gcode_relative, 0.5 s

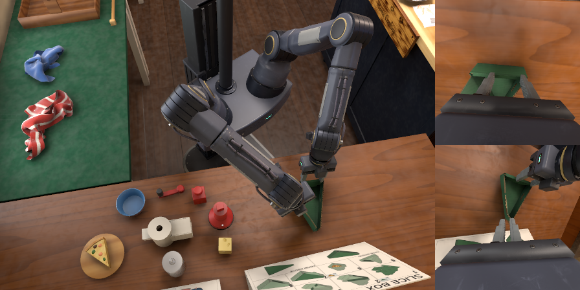R 536 -156 179, 8 38 -92, 20 90 39, 10. L 480 -7 62, 12 -8 -99, 51 86 0, 56. Base. Camera 669 -533 1116, -42 28 -86, 60 80 -3

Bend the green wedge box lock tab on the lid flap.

T1 G91 G1 X-0.2 Y2.5 Z-12.8 A0.0 B0.0 C0.0 S9.8
T2 G91 G1 X0.0 Y0.0 Z0.0 A0.0 B0.0 C0.0 S56.3
